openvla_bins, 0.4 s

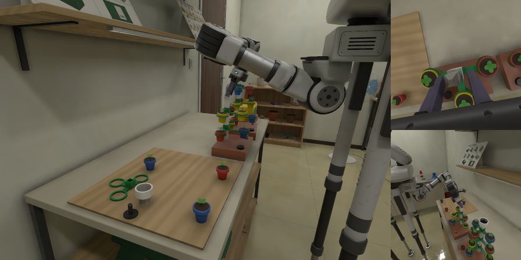R 163 -178 1050, -36 84 41, 39 -27 88, 40. Base. Camera 434, 1 -95 -30

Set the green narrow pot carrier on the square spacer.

130 87 80 125 130 121 92 128 128 128
